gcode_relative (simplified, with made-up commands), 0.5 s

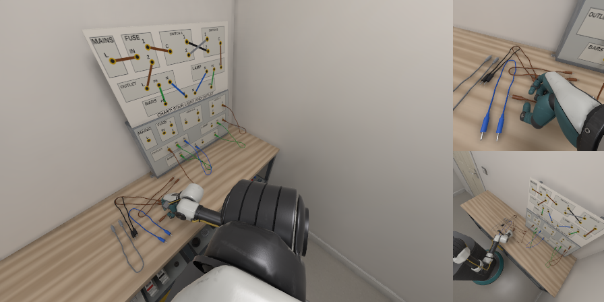R 411 -268 42, 18 44 -88, 93 -38 0, 11, tips 18 29 106, 18 66 108, 6 43 74, -10 40 66, -22 39 59. Base. Head -67 43. Camera 22 -81 750, 29 -67 -68, -92 -39 0

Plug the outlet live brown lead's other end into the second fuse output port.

G91 G1 X16.7 Y11.6 Z-20.0 A2.1 B-1.3 C4.8 S10.7
